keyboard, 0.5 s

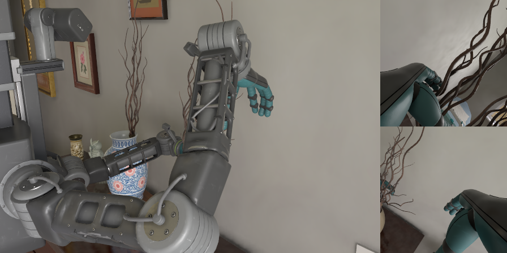R 106 273 948, -7 98 19, 71 -9 70, 96, tips 15 -12 123, 21 106 124, 4 106 125, -13 107 122. L 29 533 1342, 12 14 -98, -99 9 -11, 84, tips 15 3 124, 21 -96 126, 4 -97 126, -13 -97 122. Base. Camera 1775, -1 30 96, 100 3 0

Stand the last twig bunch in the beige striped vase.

L> d9 r2 w60 q3
